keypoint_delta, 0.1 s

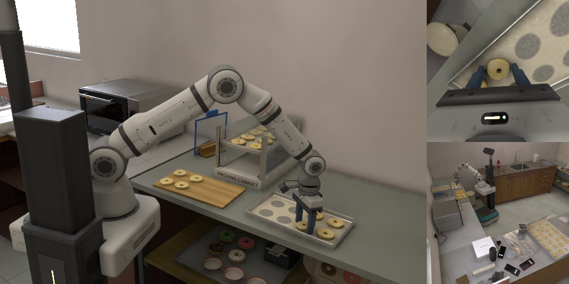R 311 702 1108, 0 100 1, -30 -1 95, 62. Base. Camera 719, 1 35 94, 100 -2 0

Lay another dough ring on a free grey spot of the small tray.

R500493500 B500500500
